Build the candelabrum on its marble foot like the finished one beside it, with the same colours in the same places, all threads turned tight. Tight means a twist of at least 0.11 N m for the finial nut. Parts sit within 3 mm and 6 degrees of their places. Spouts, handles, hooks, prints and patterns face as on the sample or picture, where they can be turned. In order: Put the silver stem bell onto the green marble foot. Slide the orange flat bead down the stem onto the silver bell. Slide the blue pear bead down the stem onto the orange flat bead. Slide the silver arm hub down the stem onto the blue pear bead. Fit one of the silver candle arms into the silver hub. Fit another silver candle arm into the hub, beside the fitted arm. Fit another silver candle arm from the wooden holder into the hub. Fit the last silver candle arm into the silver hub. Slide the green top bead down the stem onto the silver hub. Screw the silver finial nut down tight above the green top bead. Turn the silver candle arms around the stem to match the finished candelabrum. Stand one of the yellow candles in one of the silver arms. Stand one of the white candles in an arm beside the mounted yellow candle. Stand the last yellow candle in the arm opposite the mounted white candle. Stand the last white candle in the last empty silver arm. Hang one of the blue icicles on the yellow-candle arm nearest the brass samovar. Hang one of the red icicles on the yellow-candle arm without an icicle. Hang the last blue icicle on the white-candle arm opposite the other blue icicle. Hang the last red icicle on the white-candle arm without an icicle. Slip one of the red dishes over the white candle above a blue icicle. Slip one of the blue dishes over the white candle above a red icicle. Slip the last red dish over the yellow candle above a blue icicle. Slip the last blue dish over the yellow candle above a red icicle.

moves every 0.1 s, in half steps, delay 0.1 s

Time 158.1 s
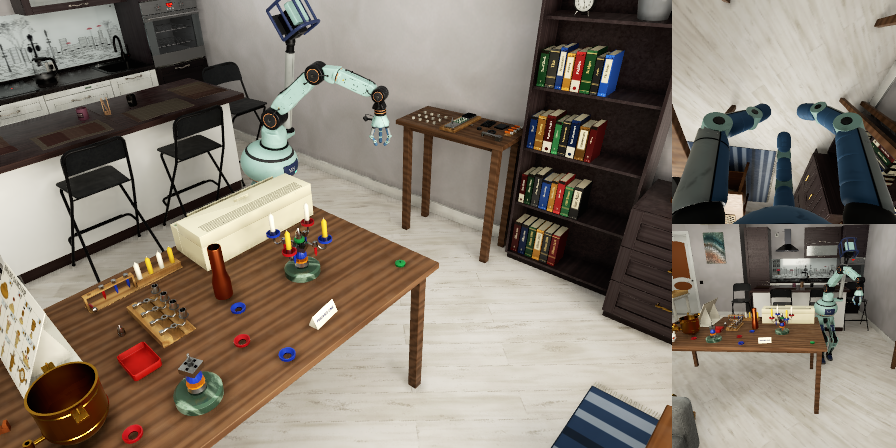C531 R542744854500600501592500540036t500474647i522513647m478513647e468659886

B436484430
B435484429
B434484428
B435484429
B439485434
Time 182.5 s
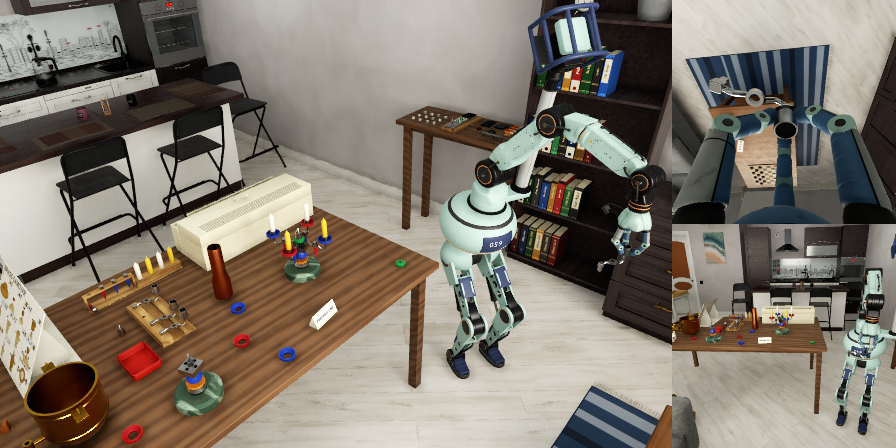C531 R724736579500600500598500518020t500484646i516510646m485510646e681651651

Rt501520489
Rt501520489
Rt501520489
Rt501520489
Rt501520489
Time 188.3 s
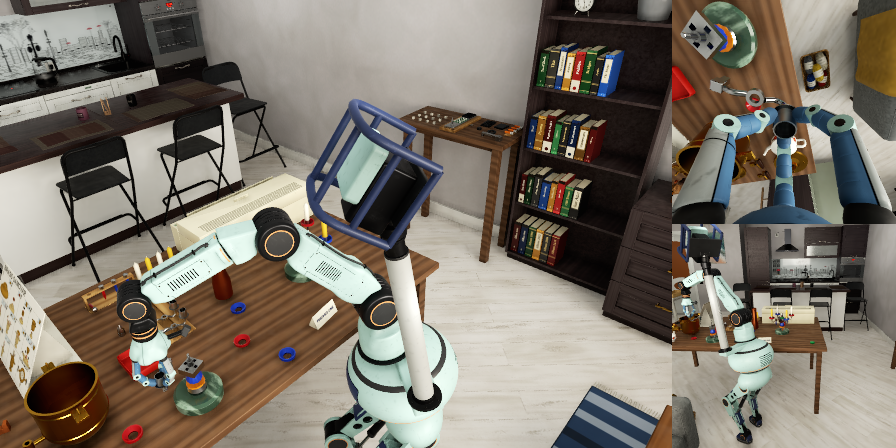C531 R376736465500600500499500400020t500483646i516510646m484509646e455652494

Rt502520489 B522497480
Rt502520489 B518497484
Rt502520489 B514498487
Rt502520489 B510499491
Rt502520489 B506499495
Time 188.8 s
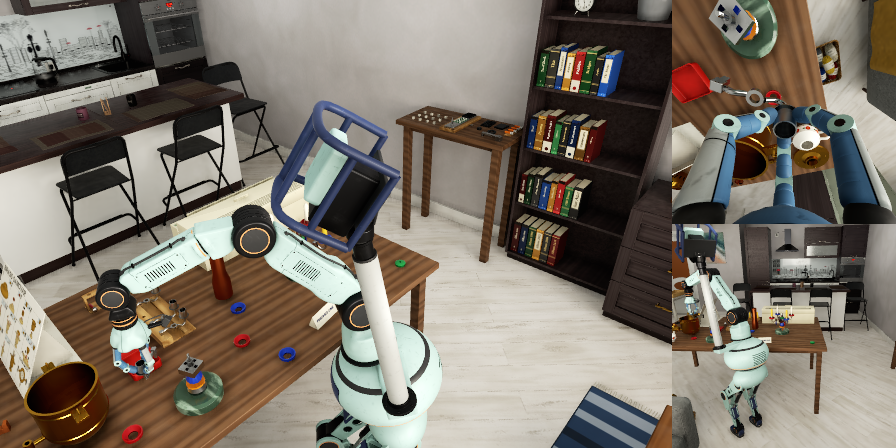C531 R361736476500600500492500400020t500483646i516510646m484509646e441651499

Rt502520489
Rt502520489
Rt502520489
Rt502520489
Rt502520489m526485482
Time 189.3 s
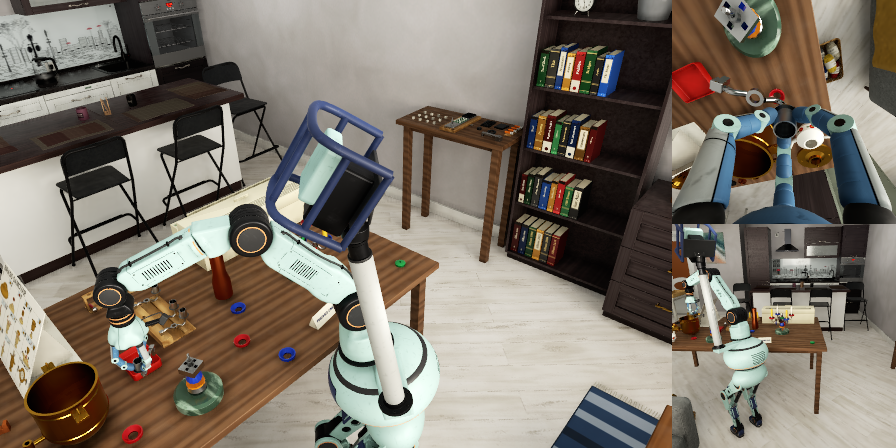C531 R360736477500600500491500400020t500483646i516510646m484509646e441651499

Rt502520489
Rt502520489
Rt502520489
Rt502520489i472485481
Rt502520489
R503504501500504500500t502520489
R507516503500510500500t502520489
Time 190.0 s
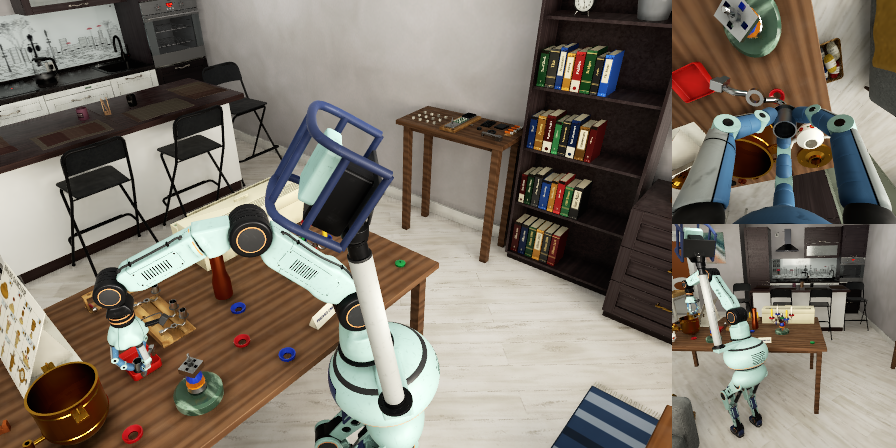C531 R360736477500600500490500401020t500483646i516510646m484509646e441651499

R514532503498520501500t502520489
R519548504498528501500t502520489
R523554506498534501500t502520489
R523554506498534501500t502520489
R519546504498528501500t502520489
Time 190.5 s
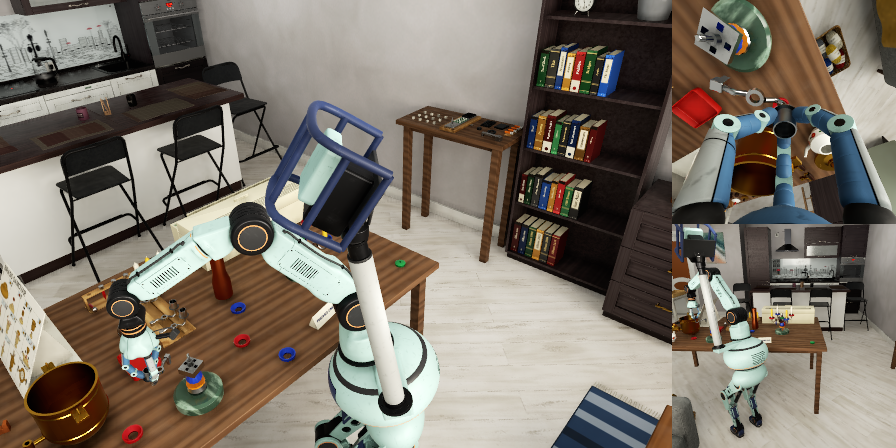C531 R364747478499600499468499405020t500483646i516510646m484509646e442651499

R514534503498520501500t502520489
R508520502498512501500t502520489
R504508502500506500500t502520489
Rt502520489
Rt502520489
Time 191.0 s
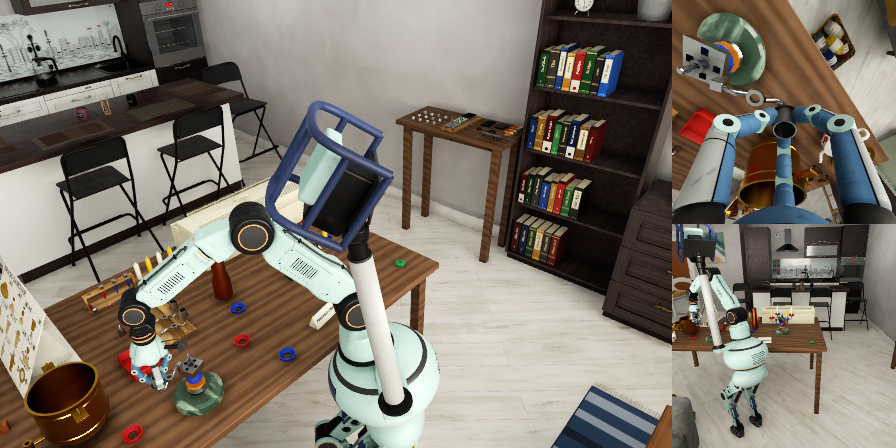C531 R367754479498600498455498411020t500483646i516510646m484509646e442650500

Rt502520489
R502500503502502499500t502520489
R503504512503504498500t502520489
R505508518506506498500t502520489m527486482
R506512517506506498500t502520489
R505510511503504498500t502520489
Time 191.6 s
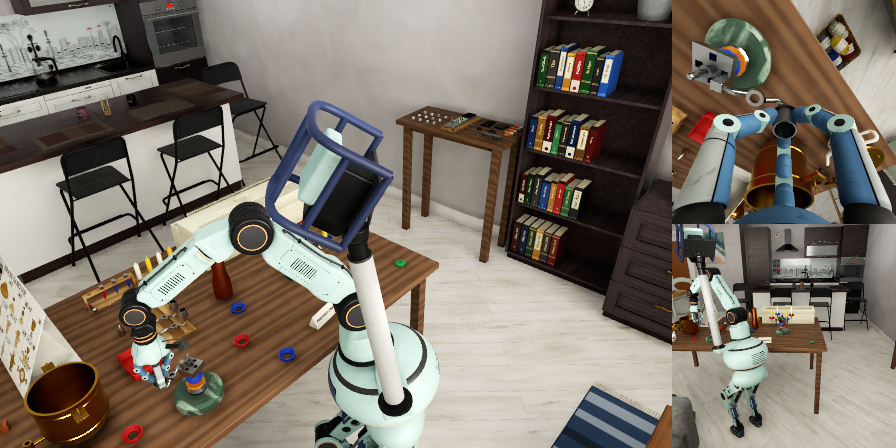C531 R368755482499600501452501412020t500483646i516510646m484509646e442651500

R502506506t502520489i472486482
Rt502520489
Rt502520489
Rt502520489
R501500497500502500500t502520489
R501502497501504502500t502520489
